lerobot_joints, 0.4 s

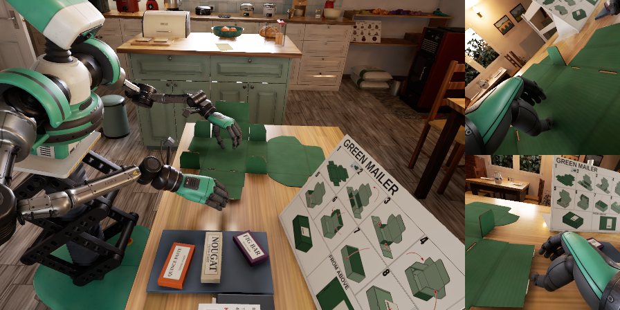R joints 52 74 -64 127 14 -45 104, 529 -193 837, 35 41 -84, 93 -29 24, 40, tips 15 19 124, 21 74 125, 4 75 125, -12 75 122, -28 77 109. L joints 35 45 -32 113 42 -49 12, 567 132 826, 27 -17 -95, -82 48 -32, 39, tips 15 -20 124, 21 -74 125, 4 -74 125, -12 -75 122, -27 -77 109. Torso joints 190. Base. Camera 570 -871 1400, 1 85 -52, 100 0 3
{"right_j1.pos": 52.3, "right_j2.pos": 73.7, "right_j3.pos": -63.9, "right_j4.pos": 127.4, "right_j5.pos": 13.7, "right_j6.pos": -45.1, "right_j7.pos": 103.8, "right_grip.pos": 42, "right_thumb_x.pos": 15.4, "right_thumb_y.pos": 19.2, "right_thumb_z.pos": 124.2, "right_index_x.pos": 20.9, "right_index_y.pos": 74.0, "right_index_z.pos": 125.2, "right_middle_x.pos": 4.1, "right_middle_y.pos": 74.7, "right_middle_z.pos": 125.0, "right_ring_x.pos": -12.4, "right_ring_y.pos": 74.8, "right_ring_z.pos": 121.7, "right_little_x.pos": -27.6, "right_little_y.pos": 77.1, "right_little_z.pos": 109.2, "left_j1.pos": 34.6, "left_j2.pos": 45.1, "left_j3.pos": -32.1, "left_j4.pos": 112.7, "left_j5.pos": 42.4, "left_j6.pos": -49.2, "left_j7.pos": 12.2, "left_grip.pos": 40, "left_thumb_x.pos": 15.3, "left_thumb_y.pos": -20.2, "left_thumb_z.pos": 124.1, "left_index_x.pos": 20.9, "left_index_y.pos": -74.1, "left_index_z.pos": 125.0, "left_middle_x.pos": 4.2, "left_middle_y.pos": -74.1, "left_middle_z.pos": 125.1, "left_ring_x.pos": -12.4, "left_ring_y.pos": -74.9, "left_ring_z.pos": 121.7, "left_little_x.pos": -27.4, "left_little_y.pos": -77.1, "left_little_z.pos": 109.1, "t1.pos": 190.4, "forward.pos": 0.0, "left.pos": 0.0, "turn_left.pos": 0.0}

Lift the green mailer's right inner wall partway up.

{"right_j1.pos": 52.6, "right_j2.pos": 72.1, "right_j3.pos": -66.7, "right_j4.pos": 125.9, "right_j5.pos": 9.9, "right_j6.pos": -45.4, "right_j7.pos": 107.7, "right_grip.pos": 42, "right_thumb_x.pos": 15.2, "right_thumb_y.pos": 18.7, "right_thumb_z.pos": 124.2, "right_index_x.pos": 20.9, "right_index_y.pos": 74.2, "right_index_z.pos": 125.3, "right_middle_x.pos": 4.1, "right_middle_y.pos": 74.9, "right_middle_z.pos": 125.0, "right_ring_x.pos": -12.4, "right_ring_y.pos": 74.7, "right_ring_z.pos": 121.7, "right_little_x.pos": -27.5, "right_little_y.pos": 77.0, "right_little_z.pos": 109.2, "left_j1.pos": 34.3, "left_j2.pos": 44.6, "left_j3.pos": -32.7, "left_j4.pos": 111.5, "left_j5.pos": 42.0, "left_j6.pos": -48.4, "left_j7.pos": 11.6, "left_grip.pos": 43, "left_thumb_x.pos": 15.3, "left_thumb_y.pos": -18.3, "left_thumb_z.pos": 124.6, "left_index_x.pos": 20.9, "left_index_y.pos": -73.8, "left_index_z.pos": 125.1, "left_middle_x.pos": 4.2, "left_middle_y.pos": -74.2, "left_middle_z.pos": 125.1, "left_ring_x.pos": -12.4, "left_ring_y.pos": -75.0, "left_ring_z.pos": 121.6, "left_little_x.pos": -27.3, "left_little_y.pos": -76.9, "left_little_z.pos": 109.1, "t1.pos": 190.2, "forward.pos": 0.0, "left.pos": 0.0, "turn_left.pos": 0.0}
